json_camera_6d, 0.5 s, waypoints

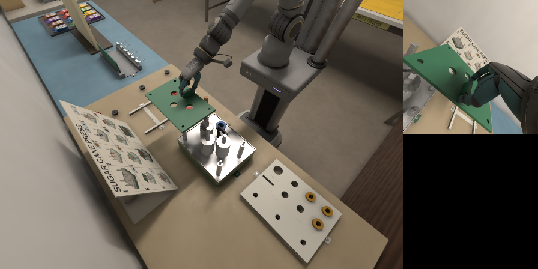R -51 -150 658, -18 66 73, -76 38 -52, 20, tips 12 14 104, 13 61 105, 5 34 54. Base. Camera 718, -1 -55 -83
{"arm": {"position": [-0.051, -0.150, 0.658], "rotation": [0.621, 0.654, -0.433, -0.764, 0.378, -0.523], "gripper": 0.020, "thumb": [0.012, 0.014, 0.104], "index": [0.013, 0.061, 0.105], "middle": [0.005, 0.034, 0.054]}, "base": [0.000, 0.000, 0.000]}

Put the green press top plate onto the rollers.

{"arm": {"position": [0.059, -0.098, 0.587], "rotation": [0.604, 0.666, -0.438, -0.774, 0.359, -0.521], "gripper": 0.006, "thumb": [0.018, 0.057, 0.085], "index": [0.020, 0.020, 0.083], "middle": [0.005, 0.034, 0.053]}, "base": [0.000, 0.000, 0.000]}
